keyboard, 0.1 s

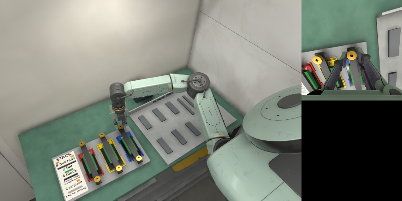R -122 949 696, -1 100 0, 94 1 34, 26. Base. Camera 1021, 3 73 68, 100 -4 0

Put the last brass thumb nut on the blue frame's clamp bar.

> e12 x2
